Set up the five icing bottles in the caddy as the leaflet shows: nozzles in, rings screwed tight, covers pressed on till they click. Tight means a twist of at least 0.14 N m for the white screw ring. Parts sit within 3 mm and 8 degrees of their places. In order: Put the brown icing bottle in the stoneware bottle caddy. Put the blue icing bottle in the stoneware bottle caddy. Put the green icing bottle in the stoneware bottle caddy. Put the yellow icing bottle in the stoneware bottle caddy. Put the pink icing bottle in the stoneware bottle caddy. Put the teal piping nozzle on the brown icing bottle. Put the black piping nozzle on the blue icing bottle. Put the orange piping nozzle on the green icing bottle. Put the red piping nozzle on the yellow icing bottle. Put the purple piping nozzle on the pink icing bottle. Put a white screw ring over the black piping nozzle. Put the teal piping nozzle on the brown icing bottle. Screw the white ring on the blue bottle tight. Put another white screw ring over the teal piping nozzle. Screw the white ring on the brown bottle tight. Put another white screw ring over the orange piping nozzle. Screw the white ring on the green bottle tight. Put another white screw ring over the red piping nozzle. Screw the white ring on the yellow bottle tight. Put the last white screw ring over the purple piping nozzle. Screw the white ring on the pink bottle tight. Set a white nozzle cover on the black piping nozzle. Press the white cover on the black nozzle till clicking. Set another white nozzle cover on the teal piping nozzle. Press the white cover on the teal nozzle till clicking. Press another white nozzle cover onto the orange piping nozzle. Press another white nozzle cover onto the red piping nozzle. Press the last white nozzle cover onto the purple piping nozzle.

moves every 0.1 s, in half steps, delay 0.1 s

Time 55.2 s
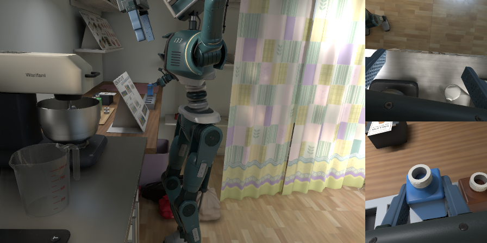C517 R437585752414550496496500600044e525525700 L475497441532595498492500400110e525449477

R500500500
R498504501501498502500
R496510501503496501500
R498512501
R500510500
R500510500
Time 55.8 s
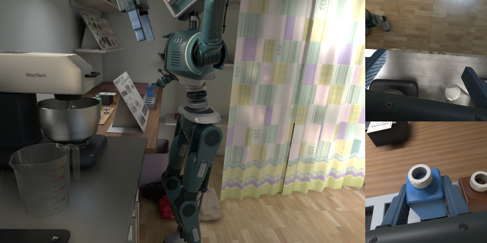C517 R437587753413550495494499600044e524526701 L475497441532595498492500400110e525449477

R499512498
R499512498
R500510500
R500510500
R500510500
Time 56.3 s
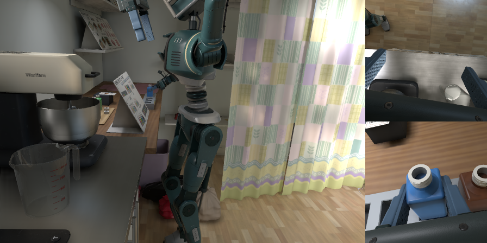C517 R437590752414550495494499600044e523528701 L475497441532595498492500400110e525449477

R500510500
R500510500
R500512500
R500512500
R500510500
